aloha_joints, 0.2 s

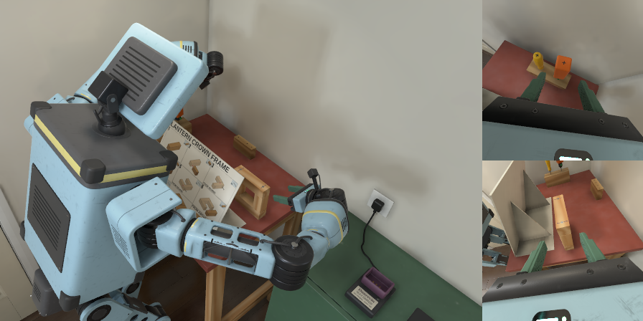R joints 111 64 -103 83 -26 68 -90, 511 -289 196, 0 86 -50, 100 0 -1, 64. L joints 136 22 -126 66 -85 109 -45, 574 343 284, -15 63 -76, 97 24 0, 64. Torso joints 461. Base. Camera -239 -782 1072, 55 52 -65, 73 -67 8
[2.370, 0.392, -2.192, 1.154, -1.492, 1.895, -0.791, 0.58, 1.941, 1.119, -1.790, 1.455, -0.459, 1.191, -1.568, 0.59, 0.461, 0.000, 0.000, 0.000]

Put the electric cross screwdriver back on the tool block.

done
